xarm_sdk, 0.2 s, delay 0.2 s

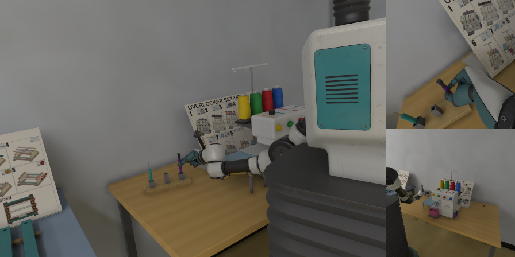R 724 -178 816, 78 42 -47, 47 -88 0, 1, tips 15 34 125, 16 57 125, 6 44 67, -10 41 60, -21 41 54. Base. Camera -148 671 1277, 65 -72 -25, -75 -65 -10
arm.set_servo_cartesian([723.9, -177.7, 816.4, -179.7, -61.9, 27.9])
arm.set_gripper_position(12)
arm.move_thumb(15.4, 34.0, 124.7)
arm.move_index(16.0, 56.9, 125.3)
arm.move_middle(6.4, 43.8, 67.0)
arm.move_ring(-9.7, 41.2, 59.6)
arm.move_little(-21.3, 40.9, 53.7)
base.move(0.0, 0.0, 0.0)

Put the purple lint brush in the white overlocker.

arm.set_servo_cartesian([712.5, -187.0, 883.3, -181.0, -63.1, 29.3])
arm.set_gripper_position(0)
arm.move_thumb(16.0, 40.1, 123.2)
arm.move_index(16.9, 50.9, 123.4)
arm.move_middle(6.3, 43.6, 67.3)
arm.move_ring(-9.8, 40.8, 59.6)
arm.move_little(-20.9, 40.9, 53.5)
base.move(-0.1, 0.0, 0.0)
